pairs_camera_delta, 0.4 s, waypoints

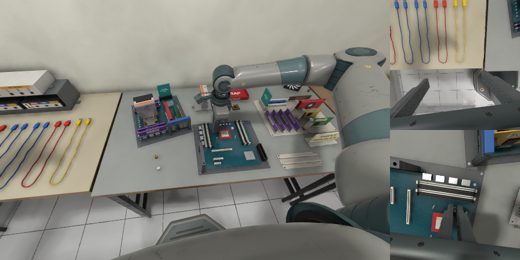R 92 -5 682, -1 62 79, -10 -78 62, 10. L -556 6 316, 0 62 79, 97 -18 14, 128. Base. Head -12 52. Camera 559, 0 -62 -79

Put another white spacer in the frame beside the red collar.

R: position x=-1 y=+1 z=+1 rotation rx=-0.1 ry=+0.4 rz=+0.3 grip=+15 | L: position x=+0 y=+0 z=+0 | base forward=+0 left=+0 turn_left=+0.0
